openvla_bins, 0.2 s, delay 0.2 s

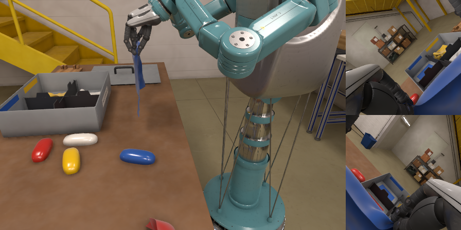R -149 -311 972, -20 89 41, -94 -6 -33, 0, tips 13 40 125, 25 46 124, 3 52 127. L -122 -213 794, -20 86 47, 98 18 9, 0, tips 13 -39 125, 20 -50 125, 4 -49 125. Base. Camera 510, 0 -88 -48

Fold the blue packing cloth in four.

128 128 128 128 128 128 0 128 128 128 128 128 128 128 128 128 128 128 128 128 128 128 1 128 128 128 128 128 128 128 128 128 128 128 128
